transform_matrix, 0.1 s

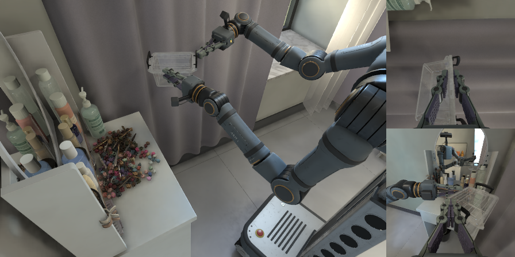R 630 104 359, 0 98 -18, 100 0 1, 0. L 661 243 319, 100 2 -1, 1 0 100, 12. Camera 81 696 840, 47 -47 -74, -70 -71 1
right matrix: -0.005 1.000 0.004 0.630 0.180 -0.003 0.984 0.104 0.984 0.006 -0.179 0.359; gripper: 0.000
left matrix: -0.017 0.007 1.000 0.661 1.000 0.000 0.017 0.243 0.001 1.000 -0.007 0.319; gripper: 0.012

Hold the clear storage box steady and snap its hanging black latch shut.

right matrix: -0.004 1.000 0.001 0.631 0.179 0.000 0.984 0.116 0.984 0.005 -0.179 0.355
left matrix: 0.000 -0.005 1.000 0.660 1.000 0.001 0.000 0.239 -0.001 1.000 0.005 0.323; gripper: 0.000
